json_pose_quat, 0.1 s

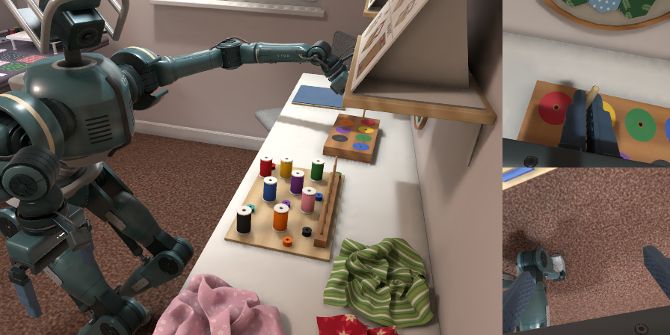R 336 -423 60, 0 0 -100, 0 -100 0, 110. L 684 489 109, 76 3 -64, 4 -100 0, 4. Base. Camera 793 -769 571, -31 81 -50, 93 37 3
{"right": {"position": [0.336, -0.423, 0.060], "rotation": [0.000, 1.000, -0.001, 0.000], "gripper": 0.110}, "left": {"position": [0.684, 0.489, 0.109], "rotation": [0.009, -0.907, -0.016, -0.422], "gripper": 0.004}, "base": [0.000, 0.000, 0.000]}

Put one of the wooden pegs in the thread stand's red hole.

{"left": {"position": [0.694, 0.519, 0.103], "rotation": [0.011, -0.906, -0.015, -0.423], "gripper": 0.000}}
